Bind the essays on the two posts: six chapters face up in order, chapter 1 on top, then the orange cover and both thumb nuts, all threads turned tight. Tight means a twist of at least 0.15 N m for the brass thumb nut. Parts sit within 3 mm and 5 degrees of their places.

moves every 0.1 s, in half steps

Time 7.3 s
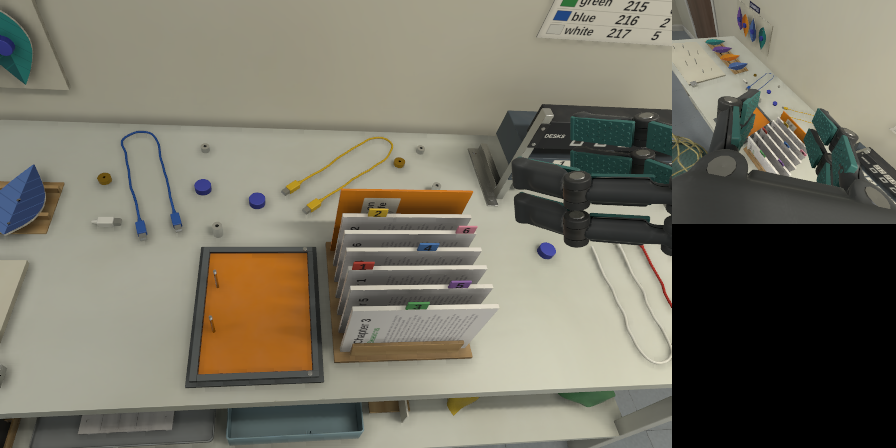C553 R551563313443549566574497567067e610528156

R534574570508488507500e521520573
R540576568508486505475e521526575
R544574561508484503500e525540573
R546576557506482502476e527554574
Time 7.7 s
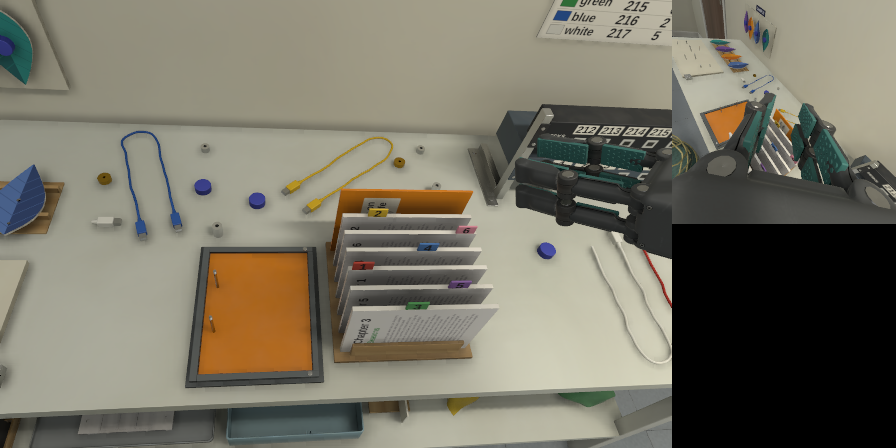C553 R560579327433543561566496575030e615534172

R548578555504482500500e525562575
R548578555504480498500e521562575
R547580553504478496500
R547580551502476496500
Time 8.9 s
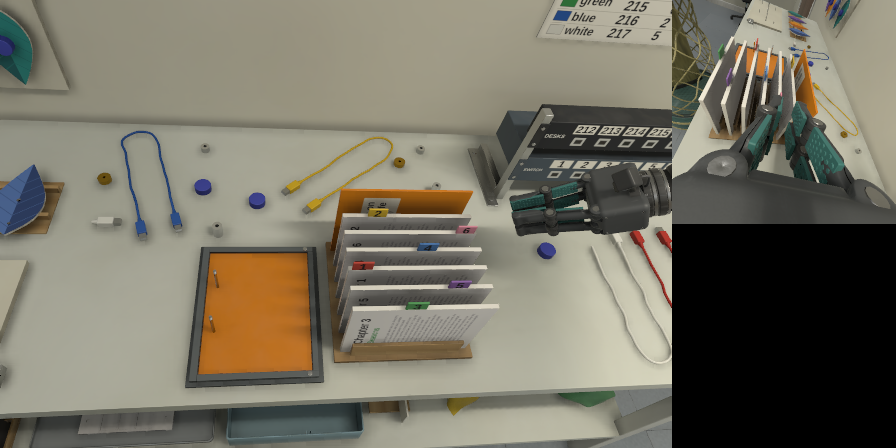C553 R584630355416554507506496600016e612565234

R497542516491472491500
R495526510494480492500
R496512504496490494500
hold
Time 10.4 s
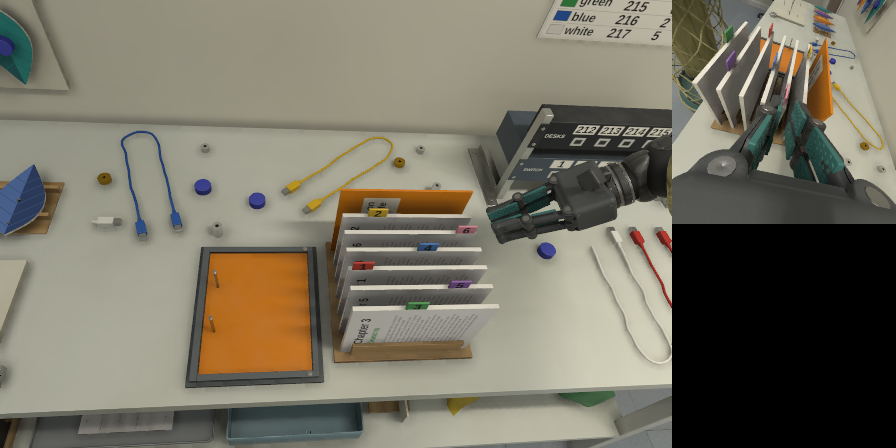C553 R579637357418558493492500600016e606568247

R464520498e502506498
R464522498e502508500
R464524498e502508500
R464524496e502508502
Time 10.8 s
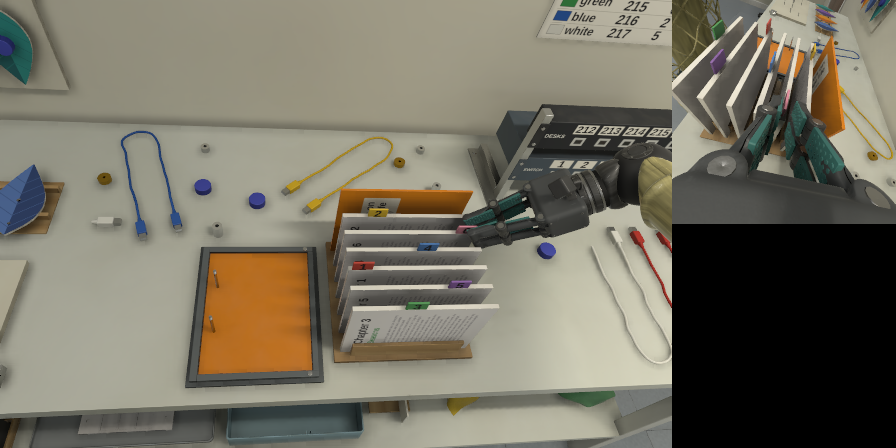C553 R572642357418557493492500600016e606569247

R472520496e502506500
R480514497e502506500
R488506499
hold
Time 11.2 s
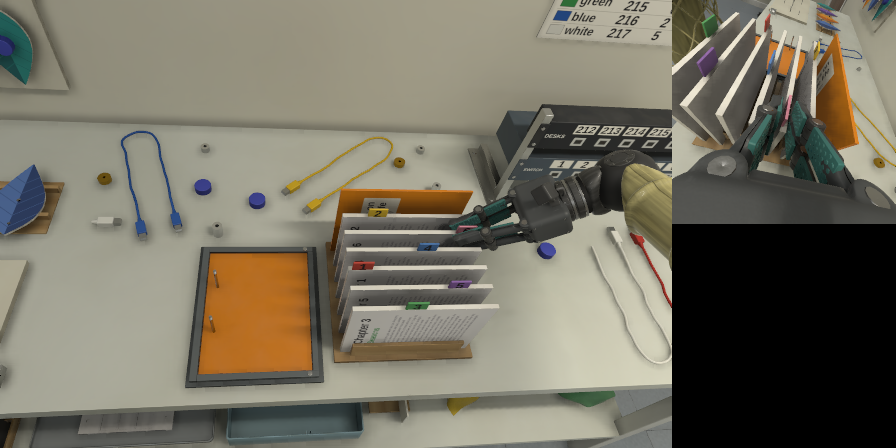C553 R567645356418557493492500600016e606570247

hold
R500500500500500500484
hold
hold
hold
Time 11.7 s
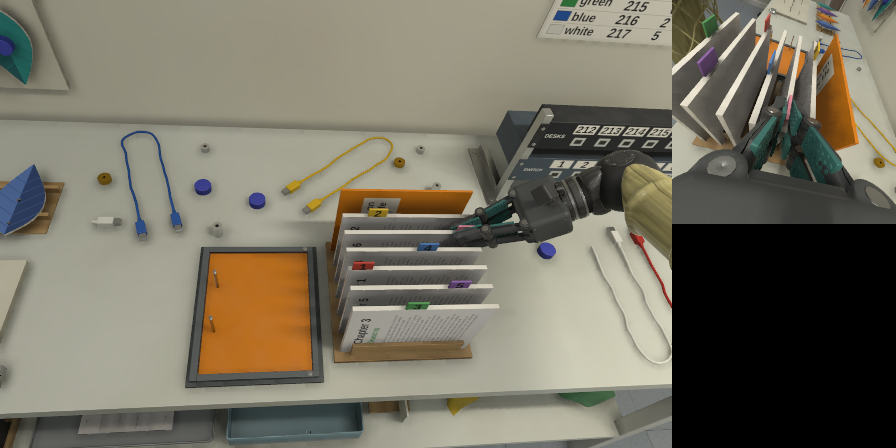C553 R567645356418557493492500600007e606570247

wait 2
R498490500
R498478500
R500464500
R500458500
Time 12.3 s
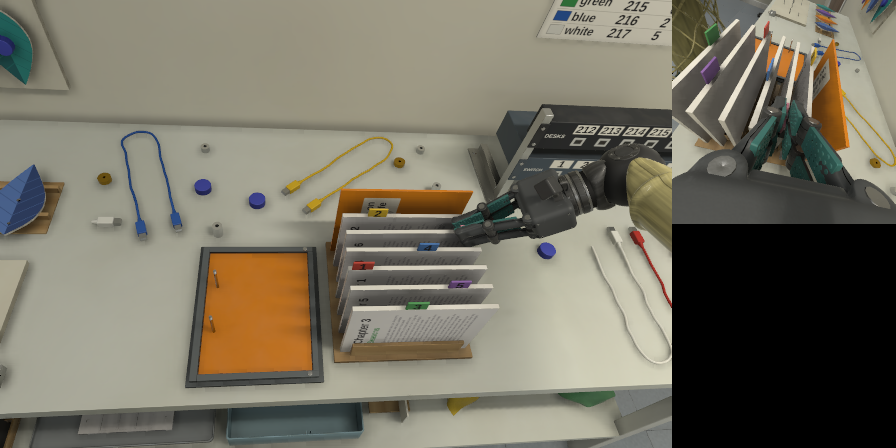C553 R567642356419558493492500600008e606568246

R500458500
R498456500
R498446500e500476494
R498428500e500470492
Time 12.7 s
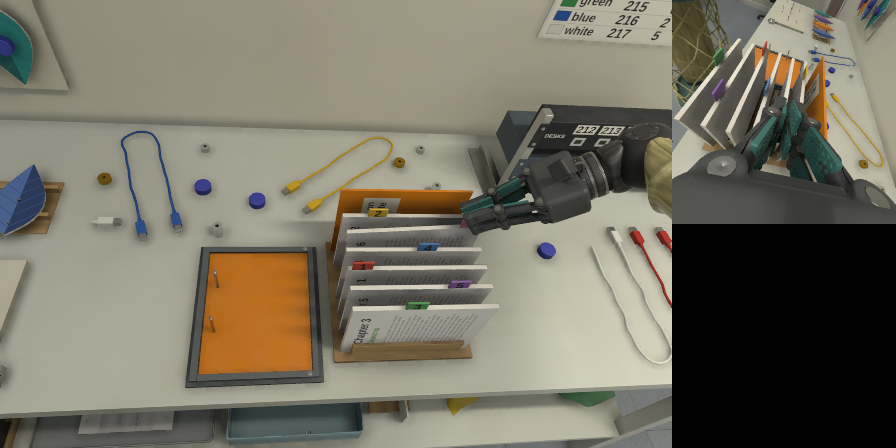C553 R567631356419558493492500600007e606562245

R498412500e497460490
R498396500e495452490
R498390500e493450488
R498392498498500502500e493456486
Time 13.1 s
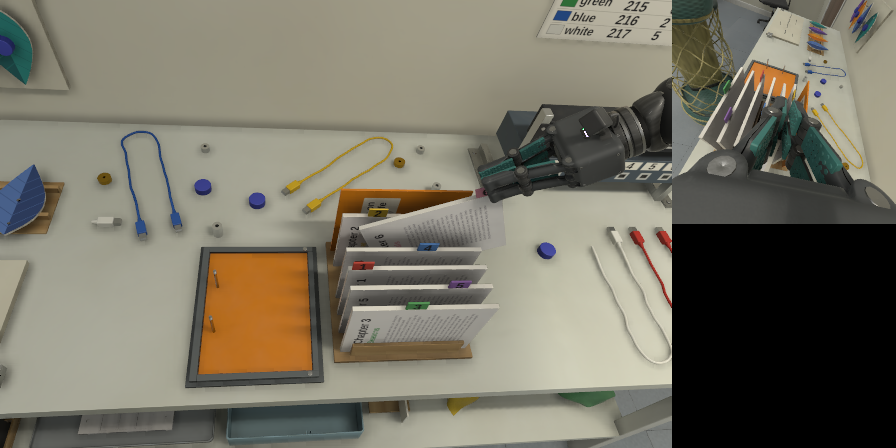C553 R567613356419558493492500600007e605552242

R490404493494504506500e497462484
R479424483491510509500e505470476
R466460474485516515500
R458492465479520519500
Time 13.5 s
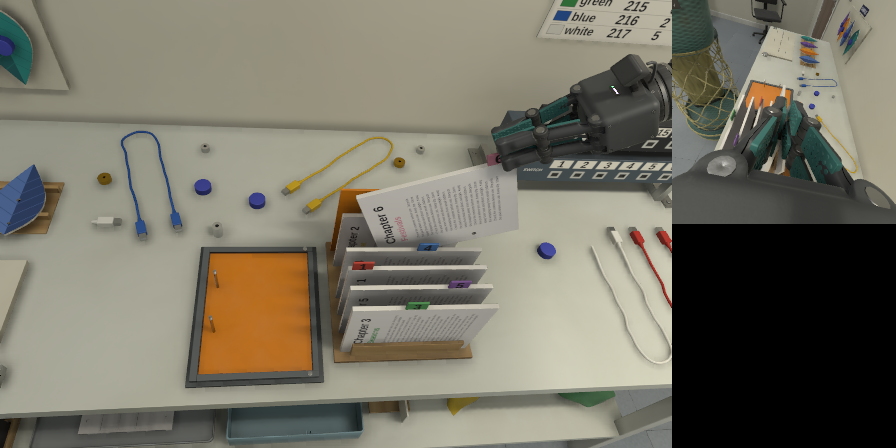C553 R563594353415553495498507600007e606546237

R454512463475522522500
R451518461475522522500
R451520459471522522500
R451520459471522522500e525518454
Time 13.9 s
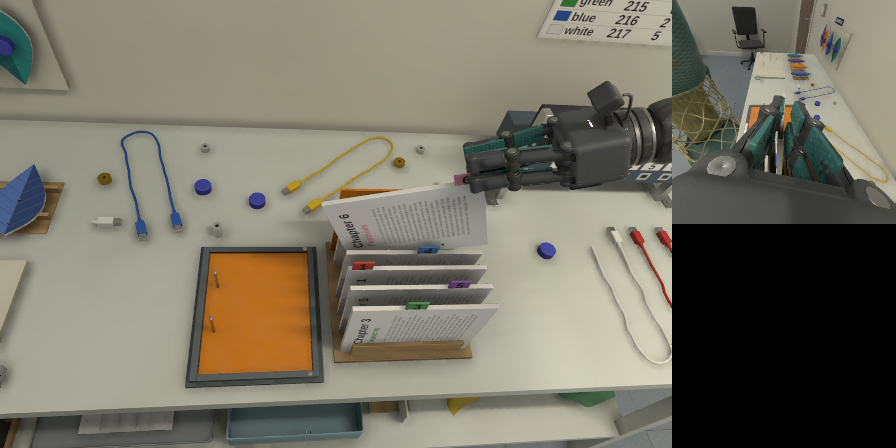C553 R553597345408539503513523597013e611547226

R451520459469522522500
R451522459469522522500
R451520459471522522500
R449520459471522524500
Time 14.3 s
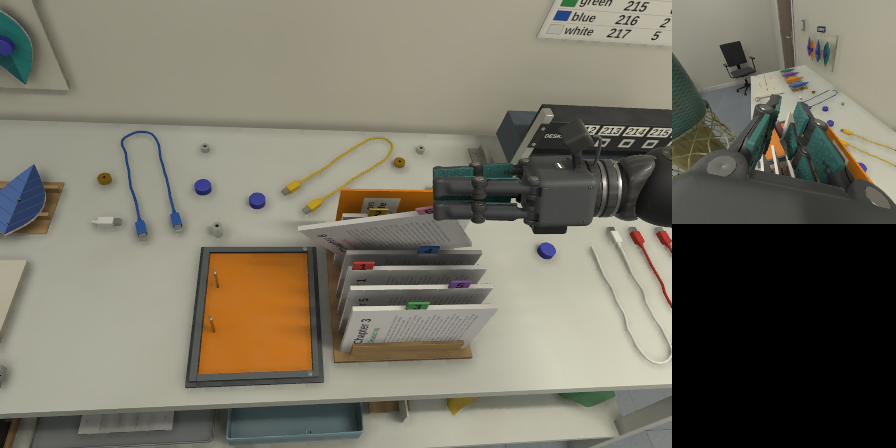C553 R544601338405528511522540589019e616550216

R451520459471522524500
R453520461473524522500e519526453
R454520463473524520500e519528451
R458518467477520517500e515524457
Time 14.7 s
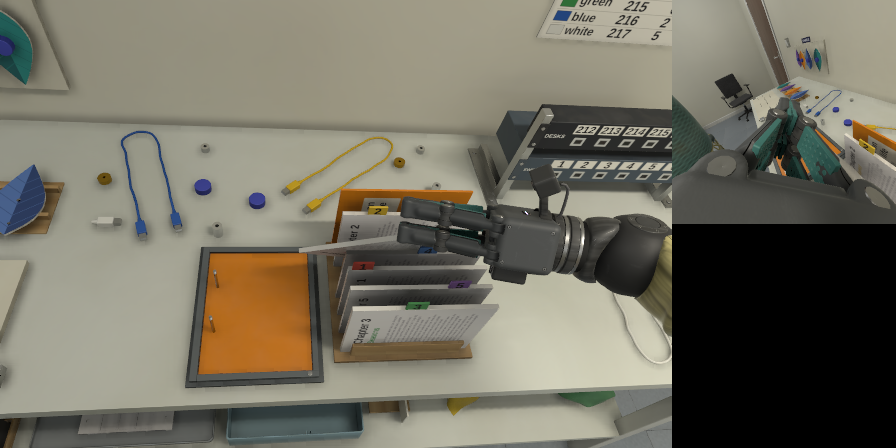C553 R533604330404516523528559575000e619554206

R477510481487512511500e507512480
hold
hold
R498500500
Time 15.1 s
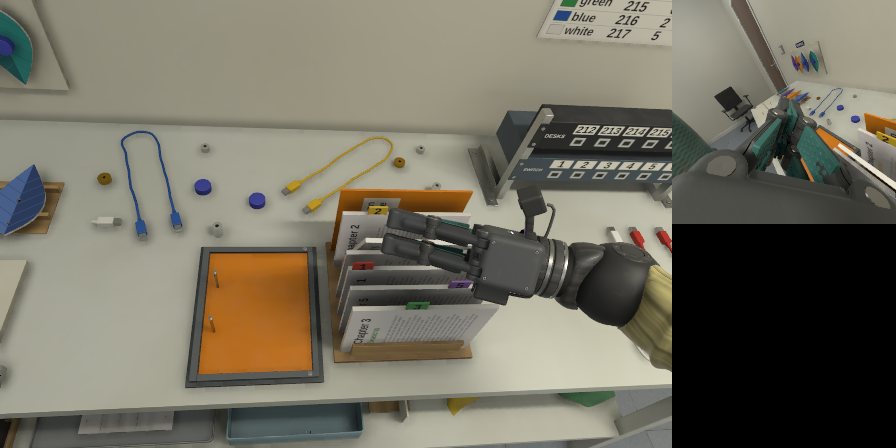C553 R529606326405512529529567568000e620556203

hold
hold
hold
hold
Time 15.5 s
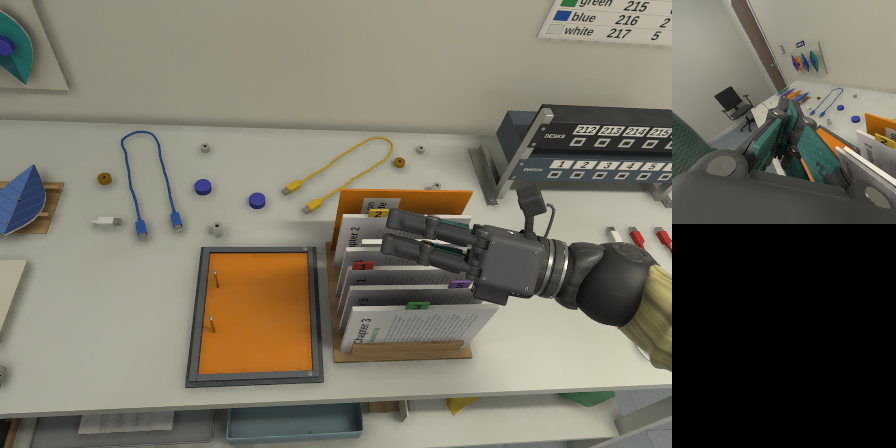C553 R529606326405512529529567568000e620556203

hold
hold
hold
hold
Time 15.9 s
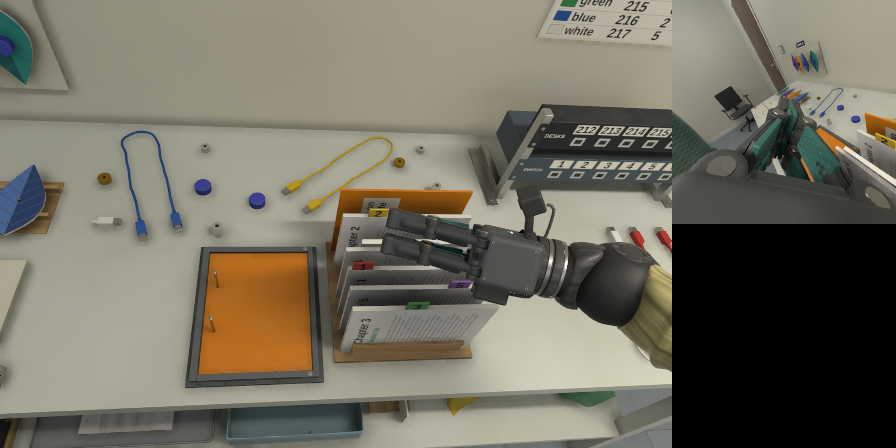C553 R529606326405512529529567568000e620556203

hold
hold
R508502503504498498500
R518506507510496493500
R535512514517492489500
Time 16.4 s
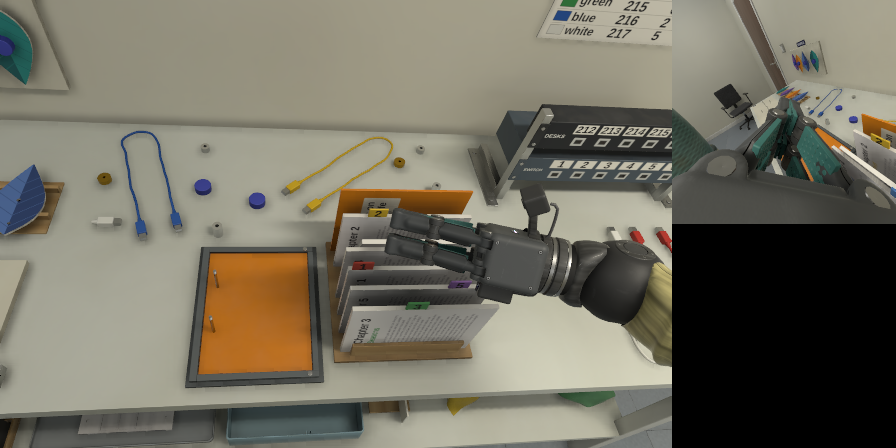C553 R530606326405513528529565570000e620556203

R547514519523488485510
R553516521525486482507
R553518521527486482500
R553518521527486482500e499514518
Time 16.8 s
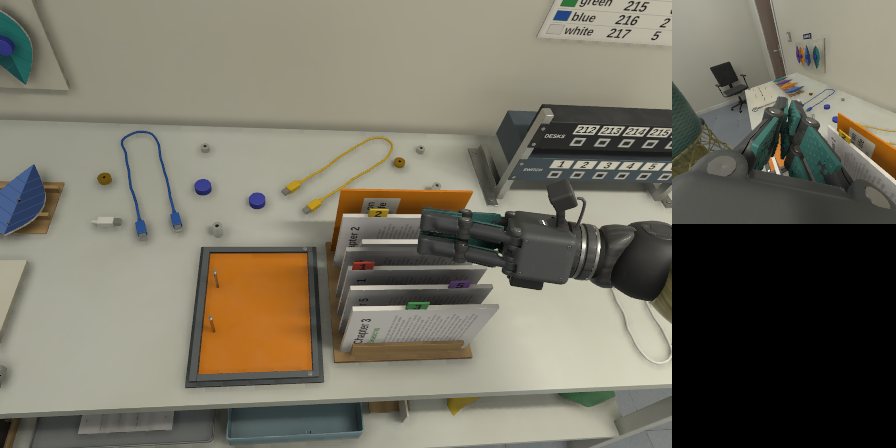C553 R541610330404519523529549582004e620557207

R555516521527486482504
R555518521527484482500
R553518521527484482504
R553516521527486482500
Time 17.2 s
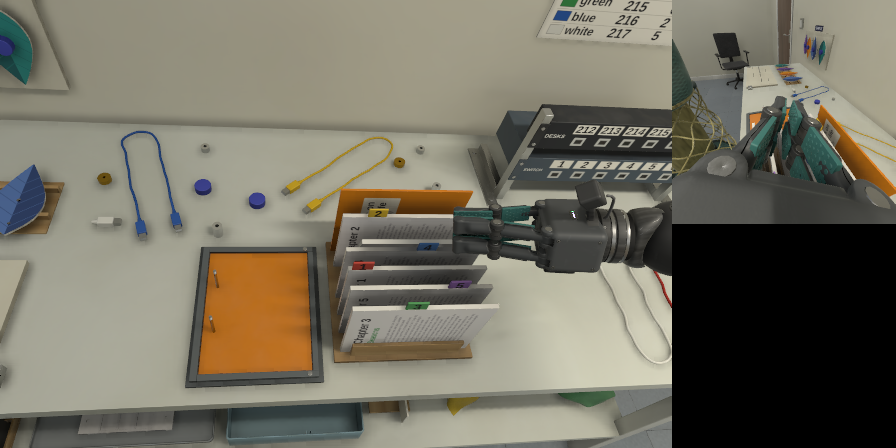C553 R553614335405527516524527593007e619559212

R555516521527488482500
R555518521527486482500
R553518521527486482504e497516520
R554518523527486482500
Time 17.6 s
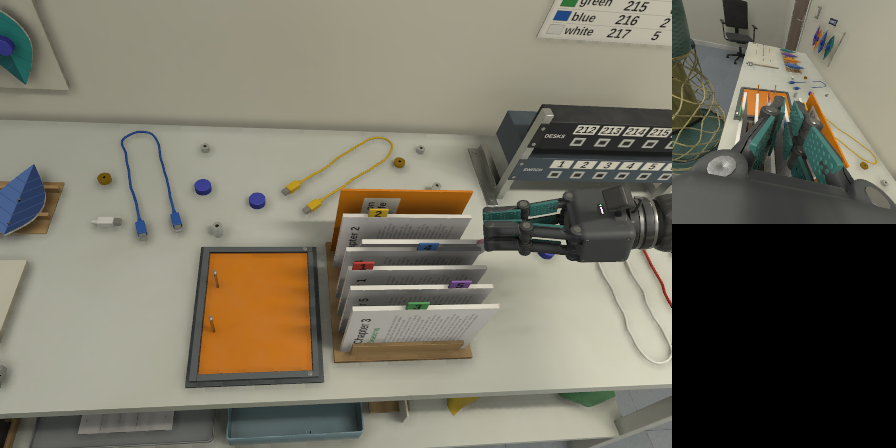C553 R567618340408537513515502599012e618562217

R553518521527486482500
R553516521529486480500
R553518521527486480503
R552520523527486482500
